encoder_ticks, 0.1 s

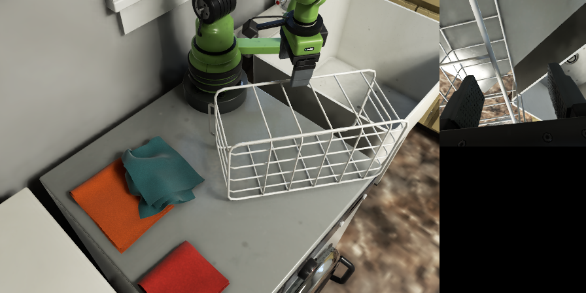R joints -44 12 121 -13 58 108, 165 166 227, -5 -1 -100, -99 -16 5, 75. Camera 787 1 752, -62 1 -79, 2 100 0
1548,2181,3424,1895,2711,3275,75

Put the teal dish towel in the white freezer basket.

1516,2160,3439,1839,2632,3387,86
